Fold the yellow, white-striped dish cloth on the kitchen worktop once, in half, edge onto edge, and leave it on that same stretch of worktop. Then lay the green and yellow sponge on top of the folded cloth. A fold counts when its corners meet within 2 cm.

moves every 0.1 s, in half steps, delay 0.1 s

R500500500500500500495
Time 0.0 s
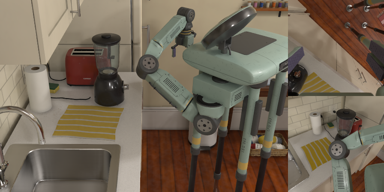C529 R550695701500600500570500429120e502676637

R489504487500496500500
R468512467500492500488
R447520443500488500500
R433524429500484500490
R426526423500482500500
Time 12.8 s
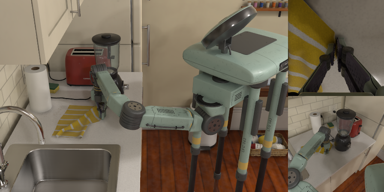C529 R444749651500600500597500477005e486701572

hold
hold
hold
hold
R499502498
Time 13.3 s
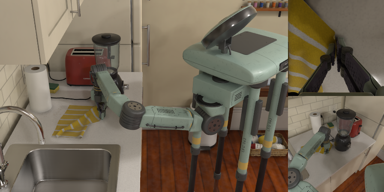C529 R444749652500600500597500477002e486701572

R496482501501504502500
R493456503501508504500
R481432511504514505500
R468422518505518507500
R452428526505522509500
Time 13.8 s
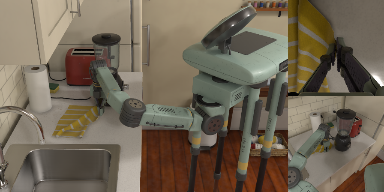C529 R442742652498600502596502471002e486697574

R442438532506526511500
R429454537507528512500
R424468541507530512500
R425488541507528512500
R436500535506524511500
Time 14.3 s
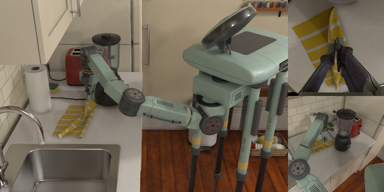C529 R427727661491599508586512451002e485693587

R458504520503514507500
hold
hold
R500500500501502502500
R500502500
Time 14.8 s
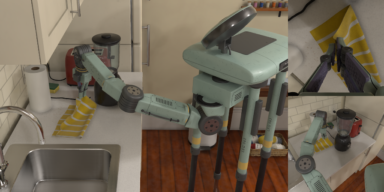C529 R418727665488599512580517442002e484694595

hold
hold
hold
hold
R481506511501506502500
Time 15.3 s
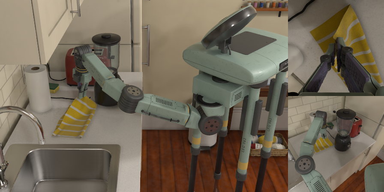C529 R418727665487598512579517441002e484694594

R462516523504514505500
R452528531505518507500
R452538531505518509500
R455546529505518509500
R462552525505518507500
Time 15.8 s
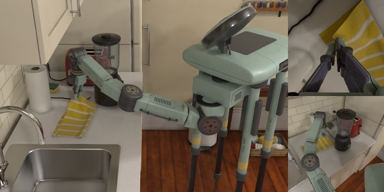C529 R409732671485598516571522433002e483698602

R471556519503514507500
R481550513502510506500
R490540508501508504500
R495530504501506502510
R498514501
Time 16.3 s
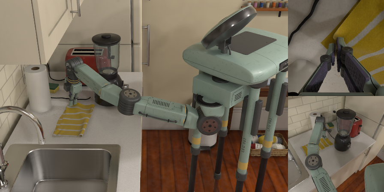C529 R403745675483596521562527426002e481705606

R499498498501502502522
R499490498
R500492500500500500523
R500494500
R502496499500500500510
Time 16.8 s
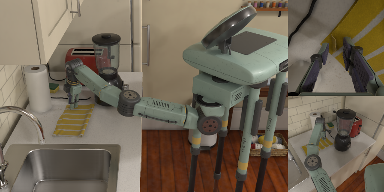C529 R402745675482596521561527425034e481705605

R507500497
R511504500502500499495
R503506507503500501500
R491502516506500504486
R481502524509500507500
